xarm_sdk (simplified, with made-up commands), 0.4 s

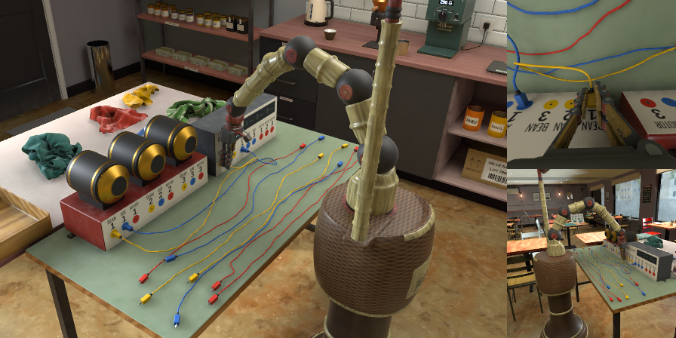R 708 -44 68, 17 2 -98, -8 100 0, 13. Base. Camera -507 1333 1135, 53 -68 -51, -78 -62 1
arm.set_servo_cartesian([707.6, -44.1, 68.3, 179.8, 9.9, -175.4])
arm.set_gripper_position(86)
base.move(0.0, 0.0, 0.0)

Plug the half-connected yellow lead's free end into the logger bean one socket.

arm.set_servo_cartesian([708.4, -43.7, 67.7, 179.8, 10.2, -175.4])
arm.set_gripper_position(159)
base.move(0.5, 0.0, 0.0)
